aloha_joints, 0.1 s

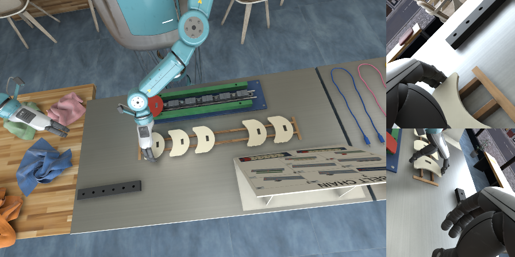R joints 80 73 -103 86 124 -42 -63, 446 -397 153, 0 0 -100, 59 81 0, 27, tips 15 26 124, 23 68 125, 6 68 125. L joints 53 -15 -85 40 15 -58 77, 509 -95 20, 0 0 -100, -100 0 0, 96, tips 15 14 122, 21 -110 121, 4 -108 125. Torso joints 445. Base. Camera 751 121 736, -38 -5 -93, 11 99 -10
[0.933, -0.270, -1.488, 0.703, 0.267, -1.012, 1.345, 1.00, 0.015, 0.014, 0.122, 0.021, -0.110, 0.121, 0.004, -0.108, 0.125, 1.403, 1.279, -1.796, 1.502, 2.165, -0.727, -1.094, 0.28, 0.015, 0.026, 0.124, 0.023, 0.068, 0.125, 0.006, 0.068, 0.125, 0.445, 0.000, 0.000, 0.000]

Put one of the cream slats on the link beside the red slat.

[0.952, -0.215, -1.471, 0.850, 0.274, -1.108, 1.346, 0.97, 0.015, 0.006, 0.123, 0.021, -0.104, 0.123, 0.004, -0.103, 0.125, 1.403, 1.279, -1.796, 1.503, 2.164, -0.727, -1.093, 0.29, 0.015, 0.025, 0.124, 0.023, 0.068, 0.125, 0.006, 0.068, 0.125, 0.445, 0.000, 0.000, 0.000]
